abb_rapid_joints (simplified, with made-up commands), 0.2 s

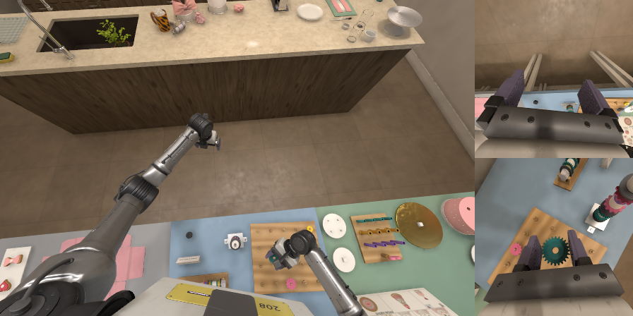R joints -24 32 -28 111 57 -89 69, 91 -168 188, -55 45 -71, 64 77 0, 46. L joints 32 21 -38 79 34 -94 30, 543 202 273, 0 0 -100, 0 -100 0, 94. Torso joints 679. Base. Camera 215 8 1002, 36 5 -93, 15 -99 0
T_ROB_R: MoveAbsJ [-23.7,31.6,-28.4,110.9,56.9,-89.1,69.2], v10, fine, tool0;
T_ROB_R: g_MoveTo 46.5;
T_ROB_L: MoveAbsJ [31.9,20.6,-37.7,78.8,34.1,-94.4,29.6], v10, fine, tool0;
T_ROB_L: g_MoveTo 94.0;
Set_torso [678.5];
Set_base [0.0,0.0,0.0];

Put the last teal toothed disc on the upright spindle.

T_ROB_R: MoveAbsJ [-22.1,28.0,-31.8,116.7,52.2,-92.3,76.8], v300, fine, tool0;
T_ROB_R: g_MoveTo 42.9;
Set_base [0.0,0.3,0.0];
